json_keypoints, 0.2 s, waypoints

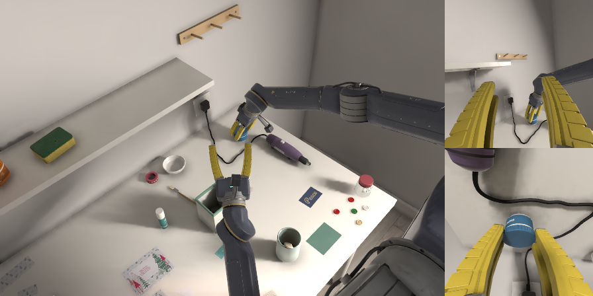R 847 -155 46, 38 8 -92, -18 98 1, 52. L 599 79 313, 77 -55 32, -58 -81 0, 80. Camera 30 485 1068, 57 -38 -73, -61 -79 -6
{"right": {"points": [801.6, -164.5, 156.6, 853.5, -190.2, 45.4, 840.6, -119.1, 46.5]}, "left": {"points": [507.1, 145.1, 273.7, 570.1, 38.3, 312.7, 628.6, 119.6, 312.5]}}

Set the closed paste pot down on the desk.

{"right": {"points": [802.2, -162.8, 149.6, 854.1, -185.7, 38.8, 842.3, -120.4, 39.7]}, "left": {"points": [507.1, 145.4, 273.7, 570.1, 38.7, 312.8, 628.4, 119.5, 312.6]}}
